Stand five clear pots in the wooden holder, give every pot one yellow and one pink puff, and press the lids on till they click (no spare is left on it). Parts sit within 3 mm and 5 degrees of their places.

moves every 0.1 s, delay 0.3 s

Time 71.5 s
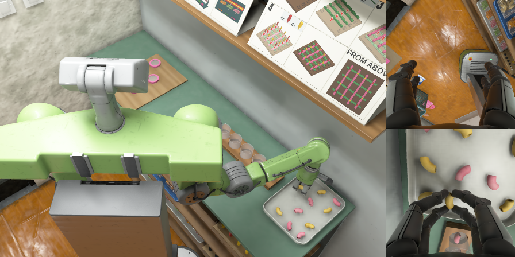C551 R603820437500600500439500421004t519490646i518510646m482509646r482489646e530765411 L360816462500600500600500497126t518574647i518426647m482426647r482574647e401777402

R448486525500511501500
R450496524500512501500
R461504519500510501500e478504495
R474510512500506502500e486504496
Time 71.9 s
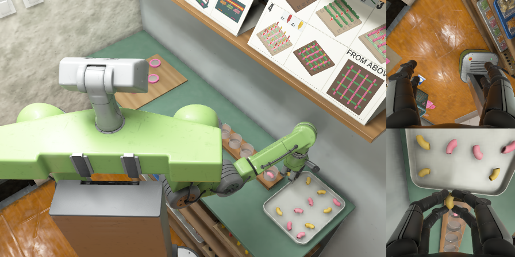C551 R586809445501600500429501430004t519490646i518510646m482509646r482489646e519763410 L359816462500600500600500497126t518574647i518426647m482426647r482574647e401777402

R486510506500503502500
R494506502
hold
hold
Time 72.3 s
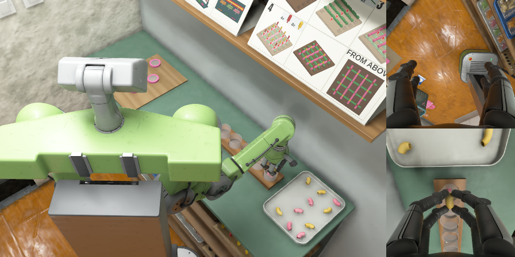C551 R574812451500600499422500437004t519490646i518510646m482509646r482489646e512766408 L359816462500600500600500497126t518574647i518426647m482426647r482574647e401777402

hold
Rt500504498i500494498m500494498r500506497
R500500499t500499500i500499500m500499500r500501500
Ri500501500m500501500r500499500
Rt500499500i500502500m500502500r500499500
